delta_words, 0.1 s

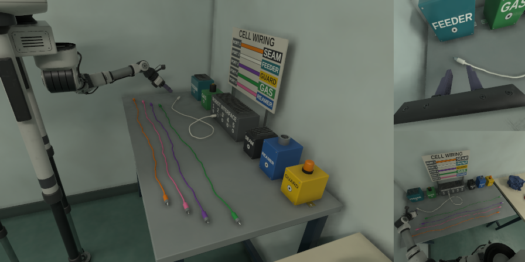R -160 514 1497, 68 69 25, 34 0 -94, 34. Base. Camera 583, 1 48 88, 100 -3 0

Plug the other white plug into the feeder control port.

R right 8 down 1 near 3 ccw 8 B500500500
